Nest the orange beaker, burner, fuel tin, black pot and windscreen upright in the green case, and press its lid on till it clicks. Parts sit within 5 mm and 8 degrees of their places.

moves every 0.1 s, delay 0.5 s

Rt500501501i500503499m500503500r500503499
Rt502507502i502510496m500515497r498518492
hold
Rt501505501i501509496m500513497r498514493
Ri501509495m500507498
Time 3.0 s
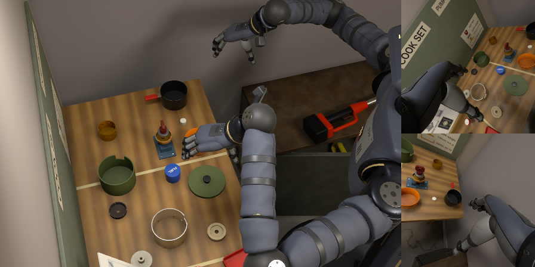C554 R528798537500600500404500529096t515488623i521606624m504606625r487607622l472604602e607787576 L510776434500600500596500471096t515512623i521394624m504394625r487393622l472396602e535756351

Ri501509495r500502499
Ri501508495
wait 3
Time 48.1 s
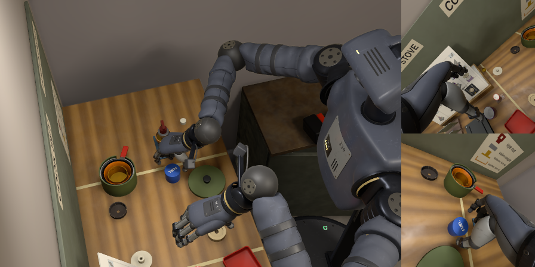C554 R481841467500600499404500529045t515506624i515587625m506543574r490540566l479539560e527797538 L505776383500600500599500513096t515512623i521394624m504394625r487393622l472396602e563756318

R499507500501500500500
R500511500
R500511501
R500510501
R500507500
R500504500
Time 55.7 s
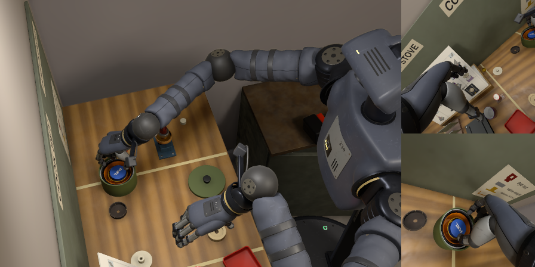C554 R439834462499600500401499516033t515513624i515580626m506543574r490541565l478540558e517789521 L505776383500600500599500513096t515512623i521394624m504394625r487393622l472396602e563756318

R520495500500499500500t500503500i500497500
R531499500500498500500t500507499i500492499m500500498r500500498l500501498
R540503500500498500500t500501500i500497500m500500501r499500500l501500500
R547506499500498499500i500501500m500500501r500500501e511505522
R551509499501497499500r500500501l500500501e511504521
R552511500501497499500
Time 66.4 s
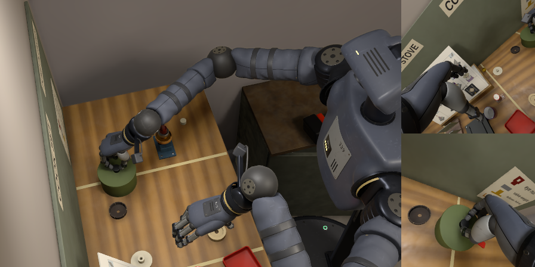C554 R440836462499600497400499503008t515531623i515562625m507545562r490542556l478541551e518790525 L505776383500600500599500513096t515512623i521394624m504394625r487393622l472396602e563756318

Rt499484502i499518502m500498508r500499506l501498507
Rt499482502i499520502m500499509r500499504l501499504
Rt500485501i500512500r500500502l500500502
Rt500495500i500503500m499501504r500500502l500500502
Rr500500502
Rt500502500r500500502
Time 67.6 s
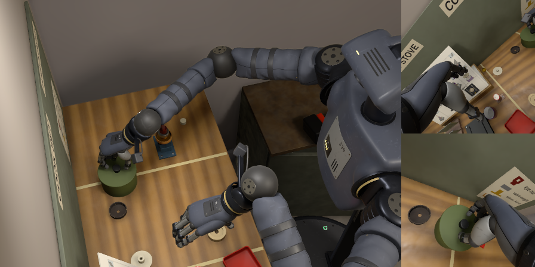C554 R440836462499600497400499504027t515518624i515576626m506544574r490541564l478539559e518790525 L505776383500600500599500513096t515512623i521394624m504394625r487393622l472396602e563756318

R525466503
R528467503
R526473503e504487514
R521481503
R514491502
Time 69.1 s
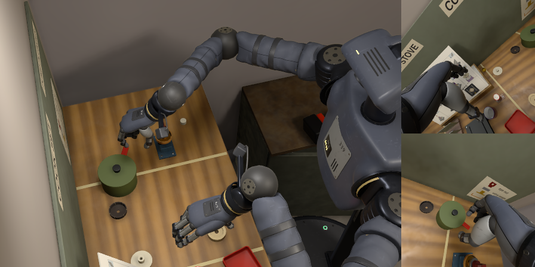C554 R457811464499600497400499504026t515519624i515575626m506544574r490540566l479539560e521781535 L505776383500600500599500513096t515512623i521394624m504394625r487393622l472396602e563756318

hold
hold
hold
hold
hold
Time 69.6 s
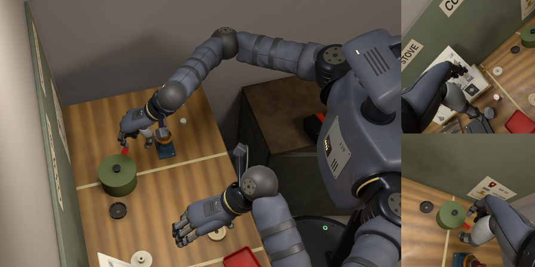C554 R457811464499600497400499504026t515519624i515575626m506544574r490540566l479539560e521781535 L505776383500600500599500513096t515512623i521394624m504394625r487393622l472396602e563756318

done
